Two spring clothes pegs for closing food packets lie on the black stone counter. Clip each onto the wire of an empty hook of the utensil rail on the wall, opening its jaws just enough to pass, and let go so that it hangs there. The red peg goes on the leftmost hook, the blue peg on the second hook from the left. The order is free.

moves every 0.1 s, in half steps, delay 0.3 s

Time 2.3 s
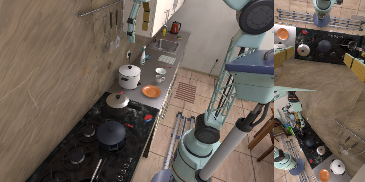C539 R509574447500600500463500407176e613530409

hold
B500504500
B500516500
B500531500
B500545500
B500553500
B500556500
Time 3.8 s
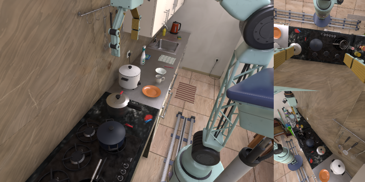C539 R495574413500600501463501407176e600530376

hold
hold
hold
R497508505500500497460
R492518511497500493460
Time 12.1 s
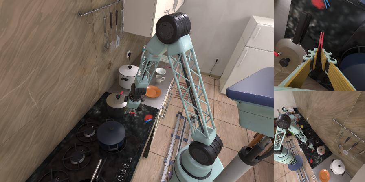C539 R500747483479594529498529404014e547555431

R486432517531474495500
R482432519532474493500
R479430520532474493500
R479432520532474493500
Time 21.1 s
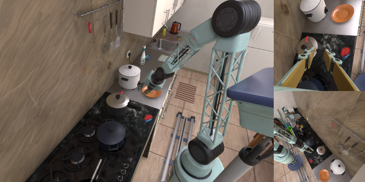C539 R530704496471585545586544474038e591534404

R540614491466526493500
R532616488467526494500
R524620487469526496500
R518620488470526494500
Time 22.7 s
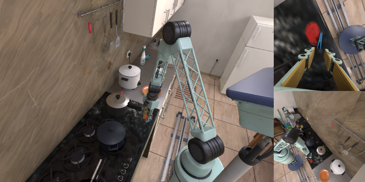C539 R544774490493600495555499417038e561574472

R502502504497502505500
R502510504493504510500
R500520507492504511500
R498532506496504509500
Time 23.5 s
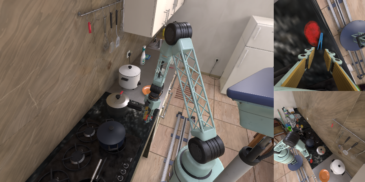C539 R544777491487599491553499415038e565578478

hold
hold
hold
R500500500500500500476
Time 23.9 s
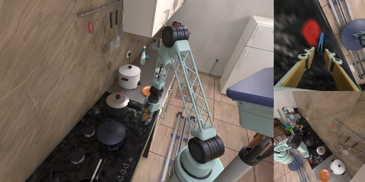C539 R543783490485598491553500415038e563584482

hold
hold
hold
hold
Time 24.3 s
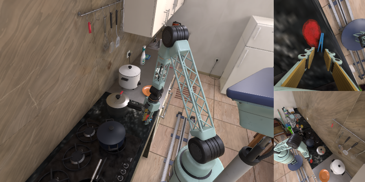C539 R544783490485598491553500415038e563583482

hold
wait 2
R502488501501498498500
R503476502503496500500
R507456505507492500500
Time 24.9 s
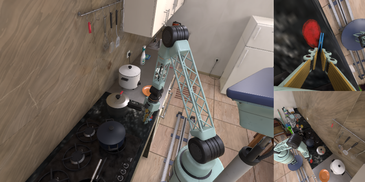C539 R544784490485598491553500415014e563583482

R511440508509490501500
R512418511514486500500
R511404515517482500500
R507394517523480499500
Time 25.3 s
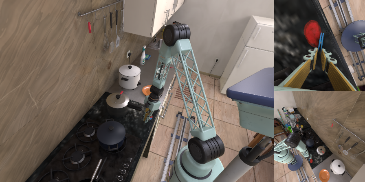C539 R544779491486599493555502417014e565579479

R504390519526478498500
R495388521528476498500
R488388524528476498500
R482390526530476499500
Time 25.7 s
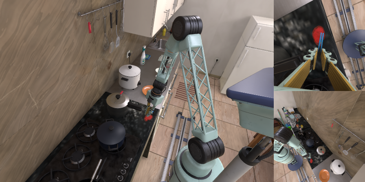C539 R546763494485599501563510423014e572563462

R476392527533476498500
R469394527533476498500
R462396530532476500500
R457400531532476500500
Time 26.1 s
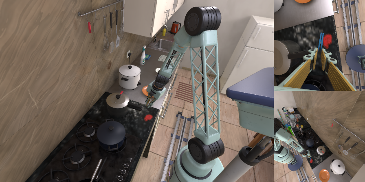C539 R545736499484596521576526440014e580547438

R450400533533474501500
R441402532532474503500
R437404534531474504500
R432410535531472504500
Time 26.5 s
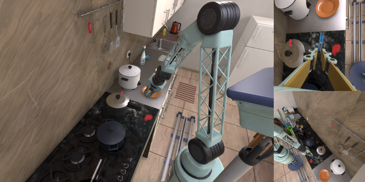C539 R538716505479590538585536461014e586539419

R427412535531472504500
R424416535531472504500
R423418537531472504500
R422422538531470504500
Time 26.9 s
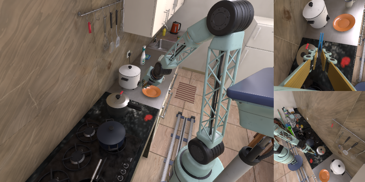C539 R527697512470580552589543486014e590535407

R422424538530470506500
R419424539531470507500
R419424539530470506500
R417424539530470506500
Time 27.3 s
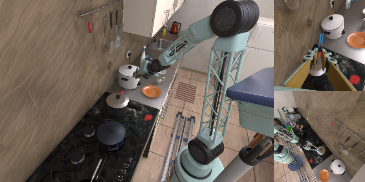C539 R513682518459570559589544509014e591534403

R418426541529468508500
R417426539529468508500
R418424541529468508500
R418422538530470506500
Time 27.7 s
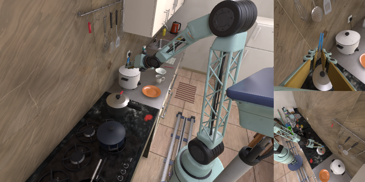C539 R495664527444555562583540539014e590535405

R420424537530470506500
R418424538529470508500
R420422537529470508500
R422420536529470508500
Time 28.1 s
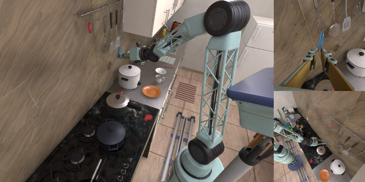C539 R479648535430542558571532563014e587536410

R423420534530472506495
R427420532527474507500
R429422531525476505500
R440434527523480506500
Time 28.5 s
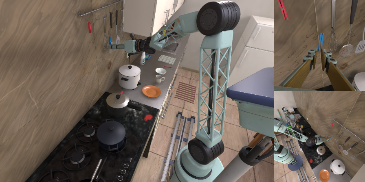C539 R462632542418530549555520581014e583539418

R454444521518486505500
R468462514514492505500
R479474510509496504500
R489486505505498503500
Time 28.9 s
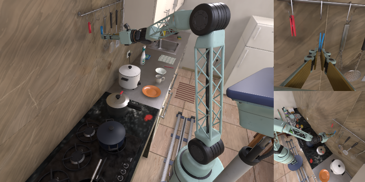C539 R448616548410522539541506591009e579543426

hold
hold
hold
R500500500502500501500
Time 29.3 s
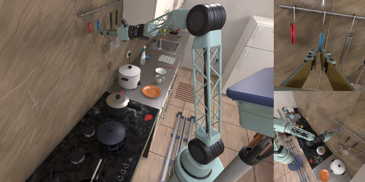C539 R443610549409519536537500593009e577544428

hold
R499494502
R497490500
R497486500
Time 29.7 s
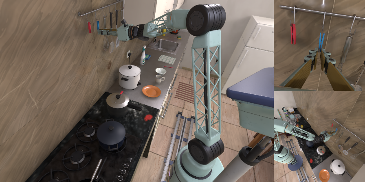C539 R443610550408518536537500593009e577544429

R500484500
R500484500
R500484500500500500529
hold
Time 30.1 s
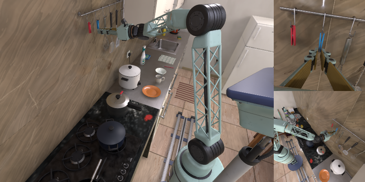C539 R443608550408518536536500593009e577544428

hold
hold
hold
hold
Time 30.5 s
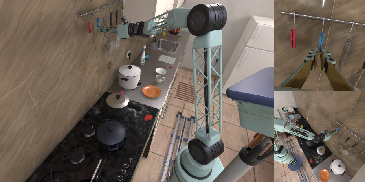C539 R443605550408518536536500593009e577543427

hold
hold
hold
hold
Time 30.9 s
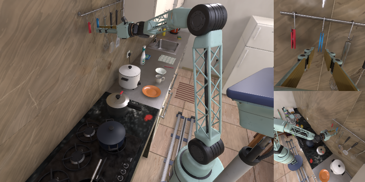C539 R443606550408518536536500593039e577543427

R511502495
R523506492500500500532
R541510483
R555514480
R570520473
R581522468
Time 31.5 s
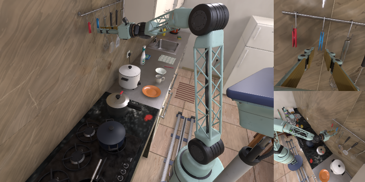C539 R446606548408517536537500593039e578543426

R577522470
R564520474
R546516483
R531510487
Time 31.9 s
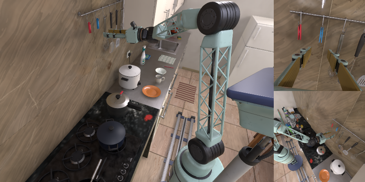C539 R458610544408517537537500593063e585540421

R515504493
R504502498
hold
hold
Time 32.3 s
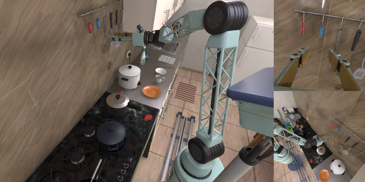C539 R469613539408517536537500593070e590538417

hold
hold
hold
hold
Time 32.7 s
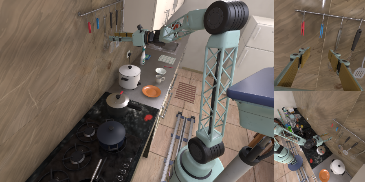C539 R470613539408517536537500593071e590538417

hold
hold
hold
hold
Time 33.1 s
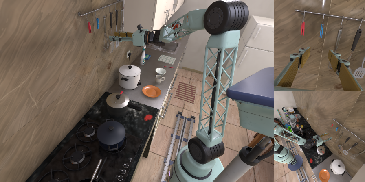C539 R470613539408518536536500593071e590538417

hold
hold
hold
hold
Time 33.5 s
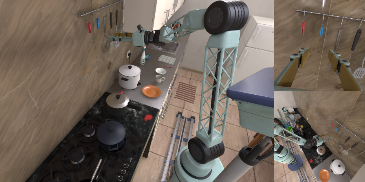C539 R470613539408518536536500593071e590538417

done
